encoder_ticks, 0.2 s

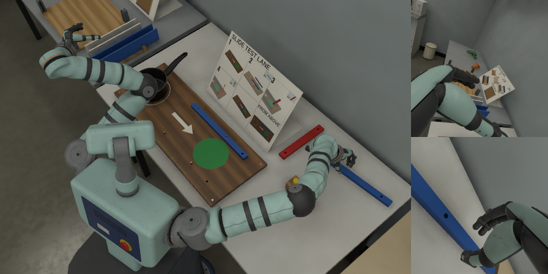R joints 105 73 -113 73 -126 60 -146, 644 -489 888, -13 -33 -94, 94 -33 -2, 36, tips 12 15 105, 20 63 106, 5 63 106. L joints 124 11 43 124 39 164 128, 387 378 1354, 93 -17 -31, -16 -98 8, 81, tips 13 10 103, 18 -89 104, 3 -89 105. Torso joints 176. Base. Camera -210 -586 2259, 42 37 -83, 57 -82 -8
3244,2878,760,2884,614,2734,385,36,12,15,105,20,63,106,5,63,106,3457,2171,2535,3461,2497,3909,3507,81,13,10,103,18,-89,104,3,-89,105,176,0,0,2048

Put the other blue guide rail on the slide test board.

3183,2869,793,2800,682,2615,294,36,13,15,105,20,63,106,5,63,105,3457,2171,2535,3461,2497,3909,3507,81,13,10,103,18,-89,104,3,-89,105,176,0,0,2048
